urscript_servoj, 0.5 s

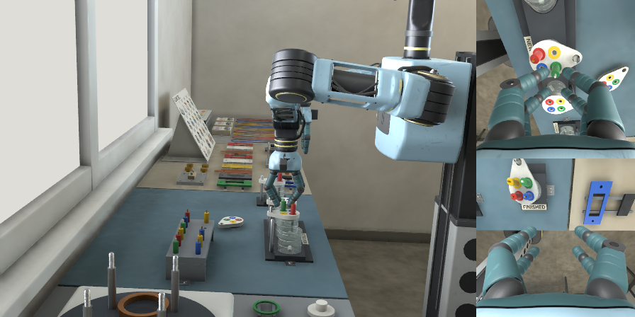R joints 110 100 -110 135 -93 92 -59, 320 -356 971, 0 0 -100, 9 -100 0, 55, tips 18 -35 131, 19 35 131, -19 36 131, -19 -35 131. L joints 100 16 -114 111 -87 67 89, 351 5 899, -2 0 -100, 100 -5 -2, 17, tips 19 17 131, 19 -17 131, -19 -16 131, -19 17 131. Torso joints 713. Base. Camera 325 1374 1313, 11 -97 -22, -99 -12 3
servoj([1.9132, 1.7398, -1.9252, 2.3579, -1.6234, 1.5973, -1.0374]) # right
rq_move(130) # right
set_thumb([0.018, -0.035, 0.131]) # right
set_index([0.019, 0.035, 0.131]) # right
set_middle([-0.019, 0.036, 0.131]) # right
set_ring([-0.019, -0.035, 0.131]) # right
servoj([1.7513, 0.2788, -1.9896, 1.9397, -1.5106, 1.1667, 1.5596]) # left
rq_move(215) # left
set_thumb([0.019, 0.017, 0.131]) # left
set_index([0.019, -0.017, 0.131]) # left
set_middle([-0.019, -0.016, 0.131]) # left
set_ring([-0.019, 0.017, 0.131]) # left
set_torso([0.713])
set_base([0.000, 0.000, 0.0000])

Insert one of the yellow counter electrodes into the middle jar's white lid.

servoj([1.9134, 1.7362, -1.9253, 2.3577, -1.6227, 1.5975, -1.0343]) # right
set_index([0.019, 0.036, 0.131]) # right
set_ring([-0.019, -0.036, 0.131]) # right
servoj([1.8389, 0.4539, -1.9394, 1.8889, -1.3878, 1.2644, 1.5804]) # left
rq_move(211) # left
set_index([0.019, -0.018, 0.131]) # left
set_middle([-0.019, -0.018, 0.131]) # left
set_base([0.000, 0.000, 0.0001])
